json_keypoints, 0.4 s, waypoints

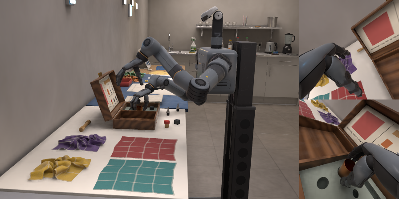R 485 -98 903, 15 19 -97, 86 45 23, 54, tips 16 11 123, 27 81 125, 6 82 125, -13 40 66. L 545 213 1117, 0 0 -100, -100 0 0, 96, tips 17 13 122, 29 -106 123, 6 -107 125, -18 -107 121. Base. Camera 555 1974 1415, -6 -98 -21, -100 6 1
{"right": {"points": [466.9, -121.0, 1019.8, 453.6, -115.2, 895.1, 517.4, -81.5, 911.8], "thumb": [16.5, 11.2, 123.3], "index": [26.7, 81.5, 124.6], "middle": [5.6, 82.1, 124.9], "ring": [-13.1, 39.9, 66.2]}, "left": {"points": [544.9, 212.6, 1237.4, 486.8, 212.6, 1117.4, 602.8, 212.6, 1117.4], "thumb": [17.0, 12.7, 122.0], "index": [29.1, -106.0, 123.5], "middle": [5.6, -106.9, 124.6], "ring": [-18.0, -107.0, 121.0]}, "base": [0.0, 0.0, 0.000]}

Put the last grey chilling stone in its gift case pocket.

{"right": {"points": [468.1, -121.5, 1052.5, 453.6, -117.8, 927.9, 516.4, -83.0, 943.2], "thumb": [16.6, 11.5, 123.3], "index": [26.7, 81.6, 125.6], "middle": [5.6, 82.6, 124.8], "ring": [-13.2, 40.0, 66.2]}, "left": {"points": [544.7, 212.5, 1237.4, 486.6, 212.6, 1117.5, 602.6, 212.6, 1117.4]}}
